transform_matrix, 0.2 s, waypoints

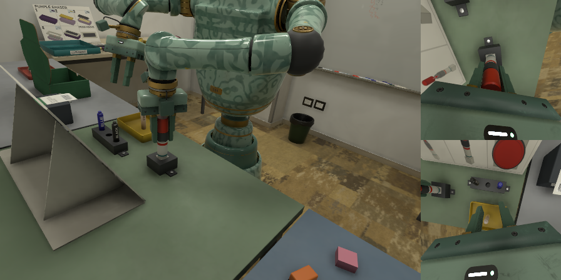R 493 -96 180, 33 10 -94, 34 -94 2, 34. L 516 135 97, 0 0 -100, -92 40 0, 30. Base. Camera 883 601 420, -67 -56 -48, -67 73 9
right matrix: 0.883 0.337 0.326 0.493 0.322 -0.941 0.098 -0.096 0.340 0.018 -0.940 0.180; gripper: 0.034
left matrix: -0.403 -0.915 0.002 0.516 -0.915 0.402 -0.004 0.135 0.003 -0.004 -1.000 0.097; gripper: 0.030
base: 0.000 0.000 0.000

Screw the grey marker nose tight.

right matrix: 0.883 0.337 0.326 0.492 0.323 -0.941 0.099 -0.096 0.340 0.018 -0.940 0.181
left matrix: -0.793 -0.609 0.000 0.515 -0.609 0.793 -0.005 0.136 0.003 -0.003 -1.000 0.096; gripper: 0.000
